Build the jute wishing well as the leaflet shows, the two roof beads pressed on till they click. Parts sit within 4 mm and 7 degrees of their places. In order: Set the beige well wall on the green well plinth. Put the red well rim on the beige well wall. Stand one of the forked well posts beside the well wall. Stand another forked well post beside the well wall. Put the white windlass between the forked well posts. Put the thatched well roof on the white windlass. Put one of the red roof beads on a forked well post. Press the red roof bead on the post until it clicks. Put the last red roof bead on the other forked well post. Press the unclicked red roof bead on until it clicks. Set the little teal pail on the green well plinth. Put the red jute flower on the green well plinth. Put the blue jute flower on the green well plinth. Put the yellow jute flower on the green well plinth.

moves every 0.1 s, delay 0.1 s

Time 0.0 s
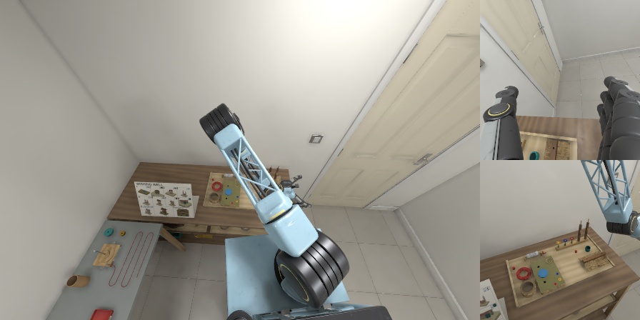C550 R596722376587546519503533406152t500408676i530590678m500590678r470590678e483589368

hold
Ri500503499r500503499
Ri500513494r500513494
Ri500521490r500521490
Ri500528482r500528482
Ri500521485r500521485
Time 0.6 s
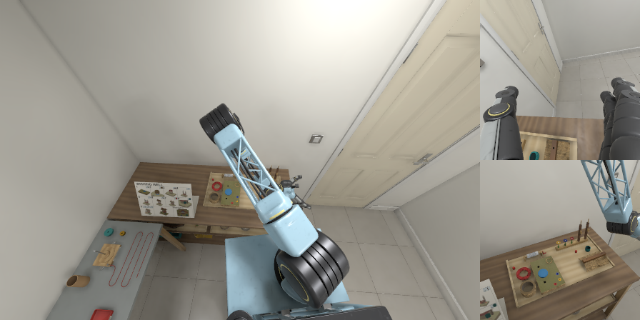C550 R596722376587546519503533406152t500407676i530614666m500590678r470614666e483589368

Ri500512490r500512490
hold
Ri500508494r500508494
Ri500507494r500507494
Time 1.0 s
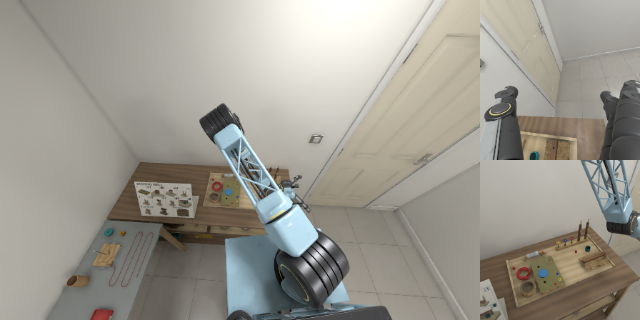C550 R596722376587546519503533406152t500407676i530620661m500590678r470620661e483589368

R493500502501502501500t500504500m500497500
R482500505501506502500t500507500m500493500
R470501508502511503500t500510500m500490500e514476499
R462501509503516504500t500511500m500489500e525470502
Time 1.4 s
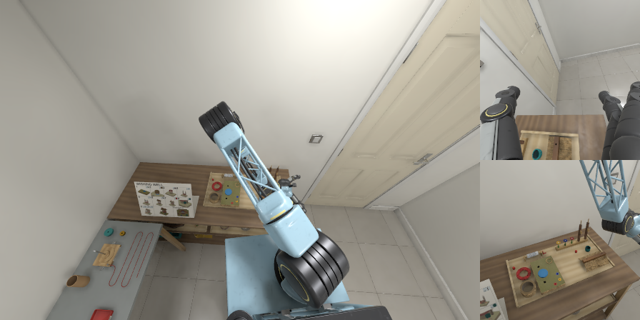C550 R590723378587548513495535406146t500414676i530624657m500583679r470624657e485583367

R460501511504518505500t500510499m500489499e529471504
R460500511504519505500t500508499m500489499
R461500510504519505500t500507499m500490499
R463501510504520506500t500506500m500496500
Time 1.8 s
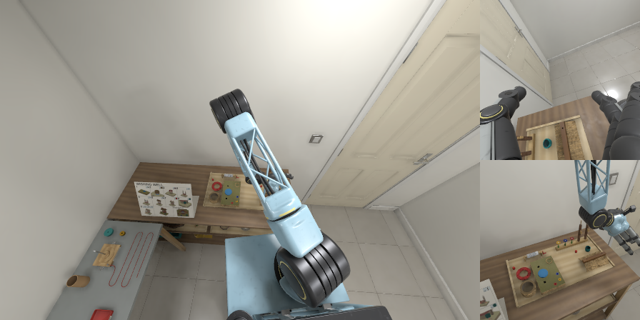C550 R573723382584553494469539413122t500425676i530624657m500569678r470624657e495574369

R466500510504520506500t500507500m500496500
R468500509504519506500t500501501m500497501
R468500508504519505500t500505502i500498501m500481501r500498501
R468500508504519505500t500498500i500500499m500498500r500500499
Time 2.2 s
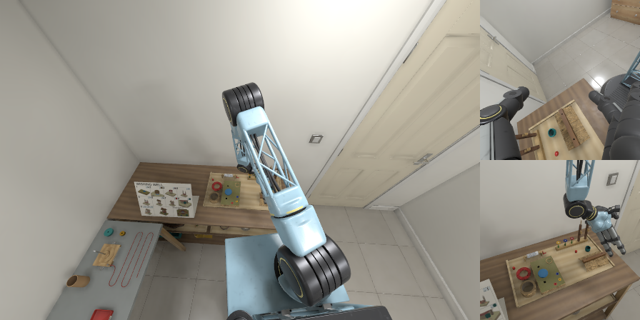C550 R558723385576561476444540427112t500428677i530624658m500563678r470624658e504570371

R470500509504519506500t500502499i500501499r500501499
R472501509504520506500t500503499i500502499m500502500r500502499
R472501508503520505500m500504500
R472500507503519505500
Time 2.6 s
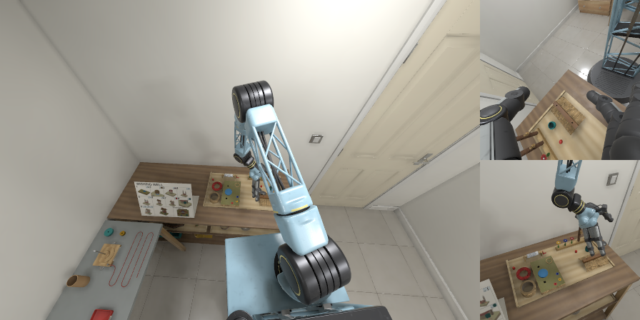C550 R545723388562568460424539447107t500431676i530625656m500562678r470625656e511570373

R472500507504519506500
R474500507504519506500i500501499r500501499
R474500507504520506500
R474501508504520505500
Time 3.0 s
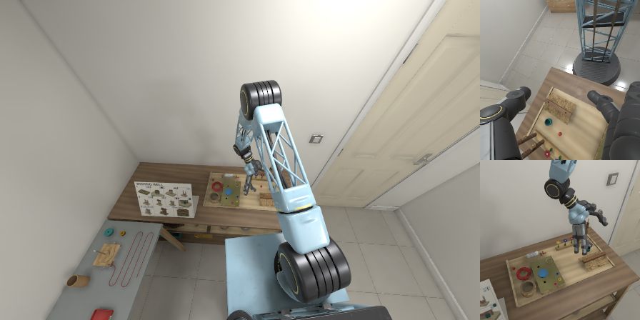C550 R533723391544574450411534472109t500432676i530623658m500564678r470623658e518569375

R474501507504519505500
R474500506504519505500
R474500506504520506500
R474500506504520506500e522498503
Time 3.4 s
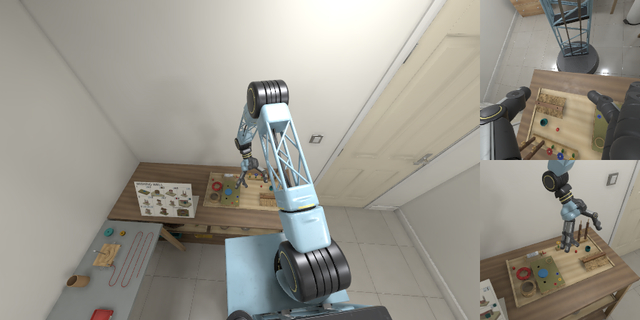C550 R522723393525580445404529499109t500432676i530623658m500564678r470623658e524569376

R475501506504519506500e522497503
R474500506504519506500e519497502
R474500506504519506500
R473500506504519505500
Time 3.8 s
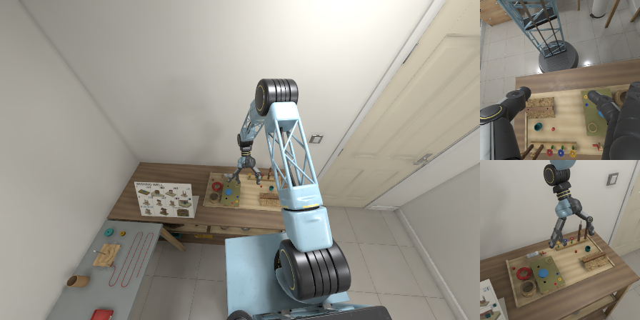C550 R510723396504584446406521526109t500432676i530623658m500564678r470623658e531567377

R474501506504520505500
R473501505504520506500
R473501505505519506500
R473500505505519506500
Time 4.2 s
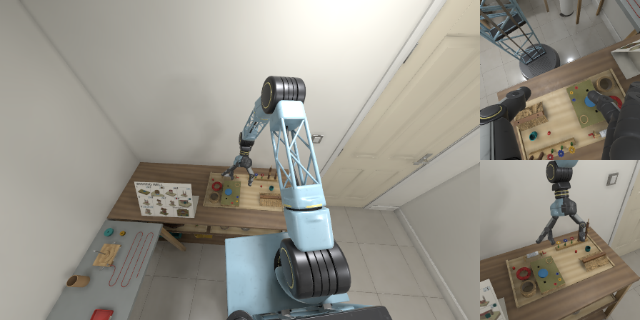C550 R498724398484587453415512551109t500432676i530623658m500564678r470623658e536566377

R471500505504519506500
R471501506504520506500
R470501506504519506500
R469501505504519506500
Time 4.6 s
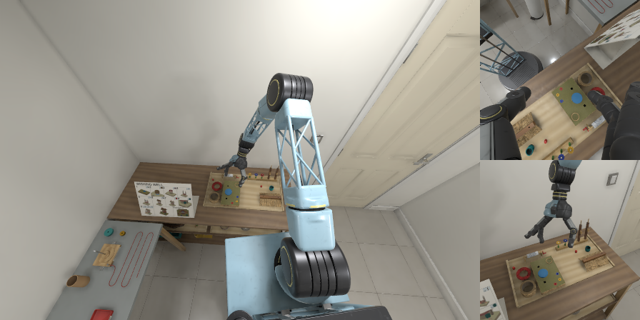C550 R485724401466587465431502573109t500432676i530623658m500564678r470623658e540564376

R467501506505519505500
R466501506505519505500
R464501506504519506500
R463501506504519506500
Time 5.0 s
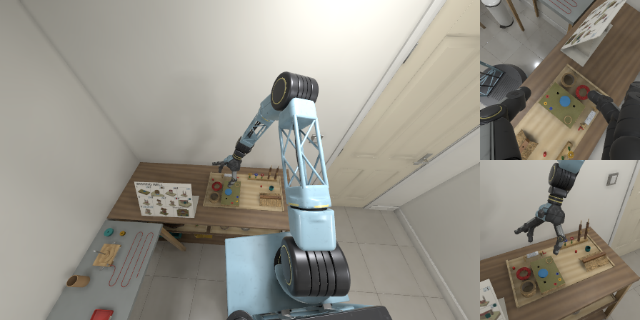C550 R471724404452586481453493588109t500432676i530623658m500564678r470623658e545565377

R462501507504519506500
R461501506504518505500
R465501505504514504500
R473501504503510503500
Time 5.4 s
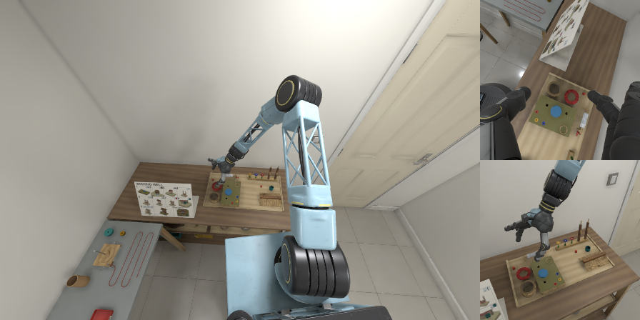C550 R453724407444583499477486596109t500432676i530623658m500564678r470623658e549570380

R484501503502506502500
R493501501501503502500
hold
hold
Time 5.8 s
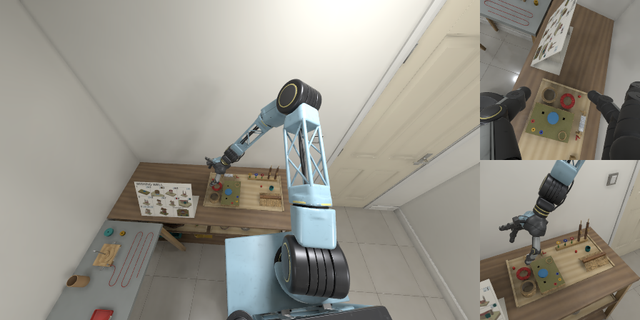C550 R450725408442582502482484597109t500432676i530623658m500564678r470623658e552574381

R500499500500500500500
R500501500
R500504500e499503499
R501509500e499509500
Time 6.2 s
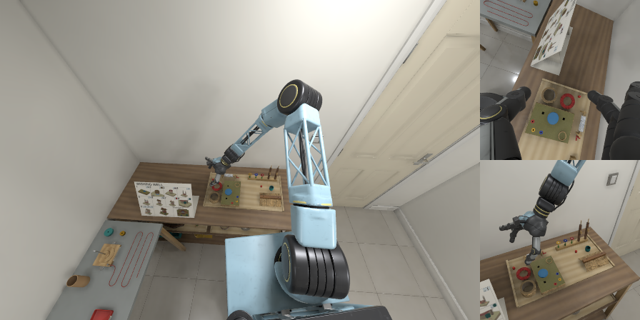C550 R451725408442582502482485597109t500432676i530623658m500564678r470623658e552574382

R500514500e499514499
R500518500e500518500
R500523499e500523501
R500525500e502525502
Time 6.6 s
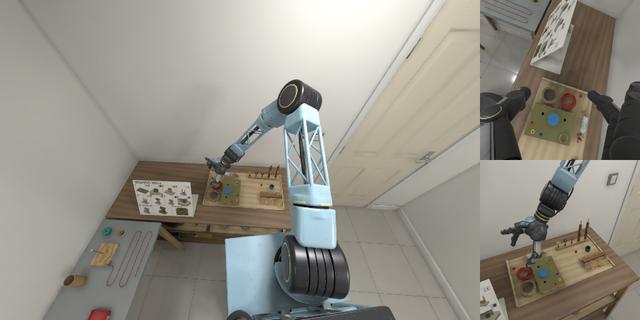C550 R451725408442582502482485597109t500432676i530623658m500564678r470623658e552574382

R500527500e502527502
R500525500e501525501
R500523499e500523500
R500521500e500521500
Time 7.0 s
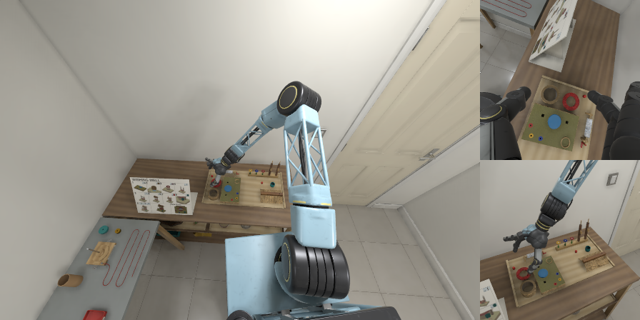C550 R450726408442582502482485597109t500432676i530623658m500564678r470623658e552575382

R500520500e500520500
R500519500e500519500
R500519499e500519500
R500519500e500519500
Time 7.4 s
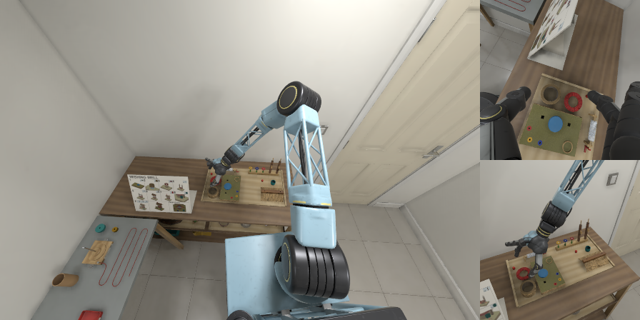C550 R450726408442582502482485597109t500432676i530623658m500564678r470623658e552576382

R500520500e500520500
R501520500e500520499
R500521500e500521499
R500522500e500523500
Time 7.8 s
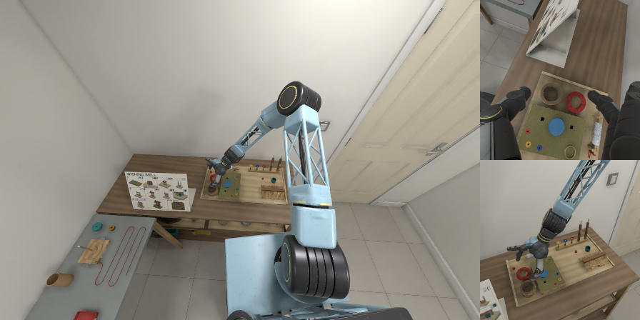C550 R451726408442582502482485597109t500432676i530623658m500564678r470623658e552575382

R500522500e500522500
R500522500e500522500
R500522500e500522500
R500522500e501522500
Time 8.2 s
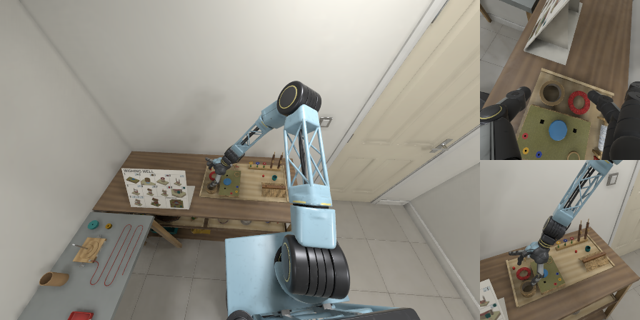C550 R450726408442582502482485597109t500432676i530623658m500564678r470623658e552575382

R500521500e501521500
R501521500e500521500
R500521499e500521500
R500521500e500521500
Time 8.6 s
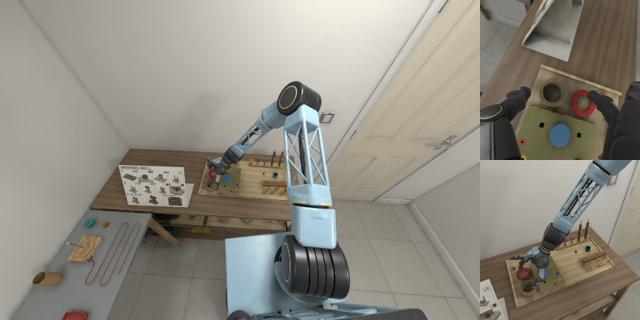C550 R450726408442582502482484597109t500432676i530623658m500564678r470623658e552575382

R500520500e500520500
R500519500e500519500
R500518499e500518499
R500518500e500518498
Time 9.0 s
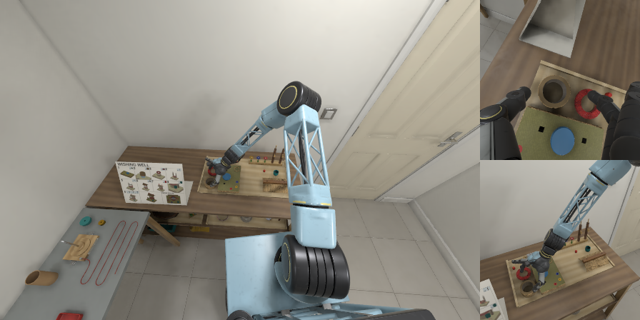C550 R450726408442582502482485597109t500432676i530623658m500564678r470623658e552575382

R500515500e499515497
R500511500e499511498
R500506500e499506499
hold
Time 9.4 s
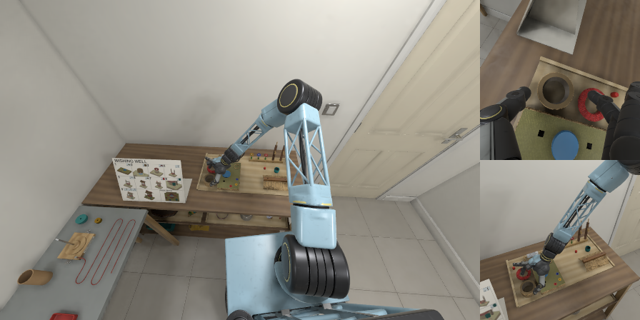C550 R450724408442582502482485597109t500432676i530623658m500564678r470623658e551573381

hold
hold
R499508499t500504500m500498500
R497516499t500506500m500496500
R494523498t500505500
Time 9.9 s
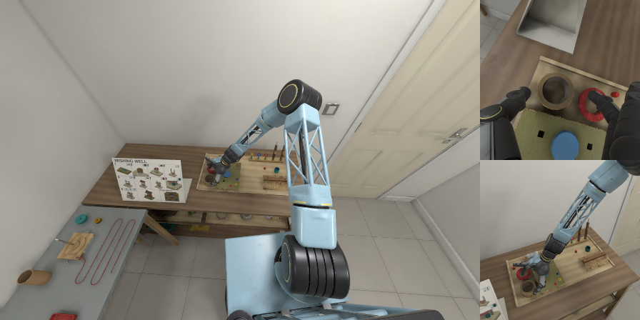C550 R450726408443582502482485597107t500433676i530623658m500564678r470623658e551576383

R493526499m500496500
R495522499501500500500t500502500m500496500
R497516500t500502500m500496500
R499508500t500503500m500496500
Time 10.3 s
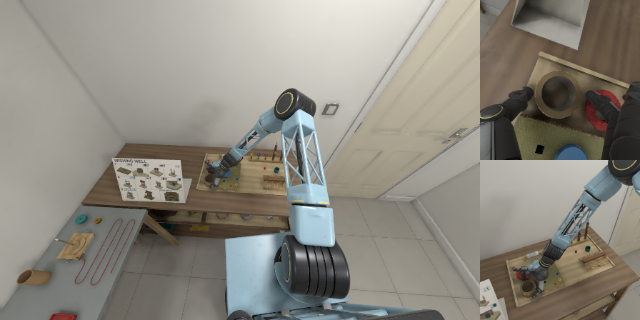C550 R448735407442582502481484597099t500437676i530623658m500559678r470623658e552586386

Rt500503500m500496500
Rt500504500m500496500
Rt500504500m500495500
Rt500504500m500495500
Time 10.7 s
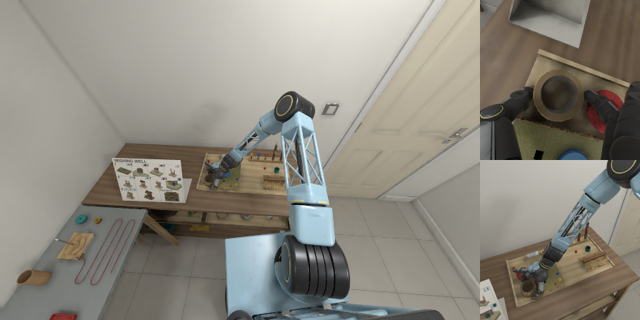C550 R448737408442582503481484597092t500440676i530623658m500555678r470623658e552586387

Rm500495500
Rt500503500m500495500
Rt500498500m500500499
Rt500504500i500500499m500493499r500500499
Rt500510500i500497503m500484498r500497503
